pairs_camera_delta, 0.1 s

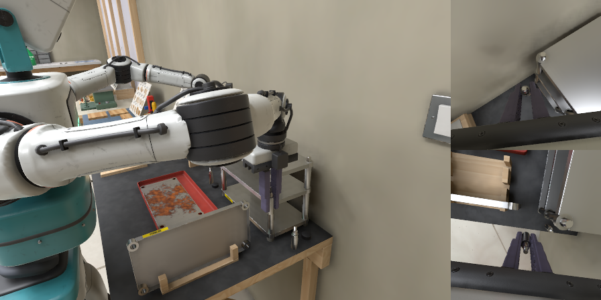R 115 141 696, 5 92 38, 88 -22 42, 18. L 50 -50 1095, 54 76 35, 6 38 -92, 18. Base. Camera 582, -5 -92 -38

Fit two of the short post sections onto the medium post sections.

R: position x=+0 y=-47 z=-3 rotation rx=-0.2 ry=+0.0 rz=+0.1 grip=-18 | L: position x=+20 y=-40 z=-31 rotation rx=+0.0 ry=+0.0 rz=+0.1 grip=-18 | base forward=+0 left=+0 turn_left=+0.0
